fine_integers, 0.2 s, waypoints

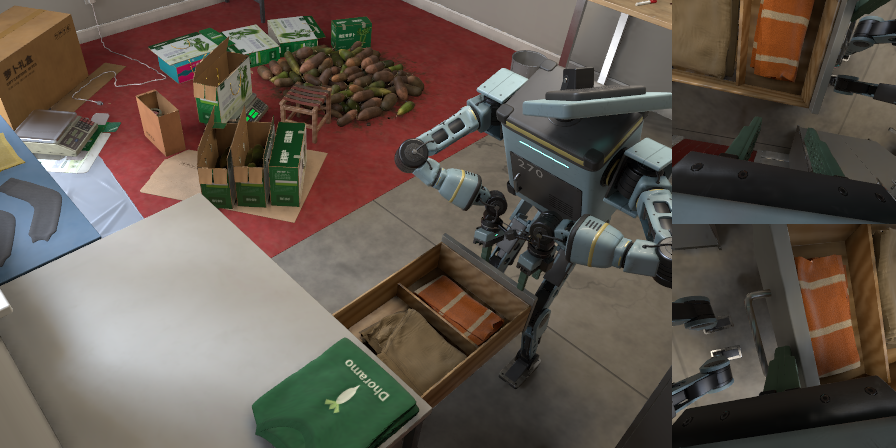R 286 -26 123, 27 23 -93, 96 -1 28, 0. L 386 178 276, 0 0 -100, -100 2 0, 60. Base. Camera 1590 682 1558, -49 -55 -68, -76 65 2
28646,-2629,12267,21336,21888,5611,0,38598,17825,27607,-21956,22413,30,6014,0,0,0

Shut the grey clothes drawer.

31880,-2551,12156,20826,21430,6210,0,38704,17844,27551,-22121,22388,35,6014,6,49,0
